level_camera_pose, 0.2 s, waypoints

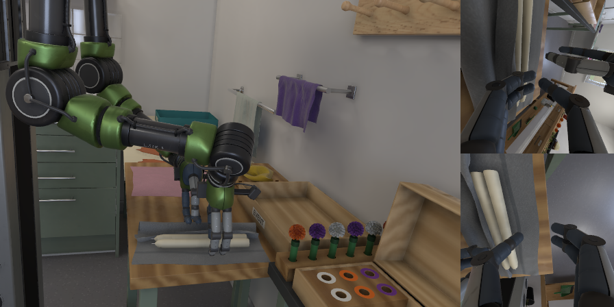R 8 397 695, 1 100 0, 23 0 -97, 44, tips 0 -31 146, 12 30 146, -12 30 147. L -46 387 779, 19 60 -78, 14 -80 -58, 4, tips 0 11 144, 12 -10 146, -12 -11 146. Camera 455, 3 28 96, 99 -10 0
R502599424501600500523500403044t500500500i500500500m500500500 L488597445519560422514420442004t500500500i500500500m500500500

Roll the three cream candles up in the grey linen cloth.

R499605423501600500523500403044i500499500 L493599443519556419513417446000t500497499i500504498m500503499
